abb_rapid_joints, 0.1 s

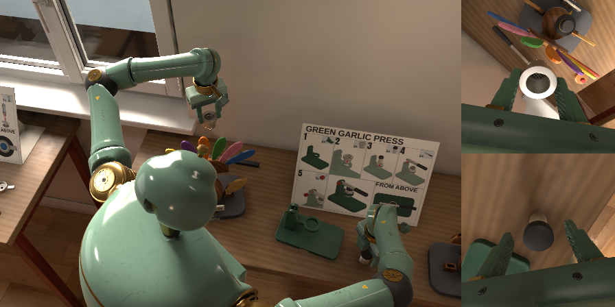R joints 87 29 -113 68 -107 74 -140, 548 -229 55, 1 -1 -100, -36 -93 1, 70. L joints 119 64 -99 110 147 -123 -22, 415 327 349, 0 0 -100, -94 35 0, 46. Torso joints 401. Base. Camera -146 -422 1350, 40 47 -79, 73 -68 -3
T_ROB_R: MoveAbsJ [86.8,28.8,-113.0,67.8,-107.3,74.2,-140.0], vmax, fine, tool0;
T_ROB_R: g_MoveTo 70.0;
T_ROB_L: MoveAbsJ [118.7,64.1,-98.6,109.5,147.1,-122.8,-22.4], vmax, fine, tool0;
T_ROB_L: g_MoveTo 46.5;
Set_torso [401.1];
Set_base [0.0,0.0,0.0];

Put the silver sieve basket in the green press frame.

T_ROB_R: MoveAbsJ [86.8,28.8,-113.0,67.8,-107.3,74.1,-140.0], vmax, fine, tool0;
T_ROB_L: MoveAbsJ [117.9,55.4,-97.9,107.3,146.9,-119.4,-18.2], vmax, fine, tool0;
T_ROB_L: g_MoveTo 36.8;
Set_base [0.1,0.2,0.0];
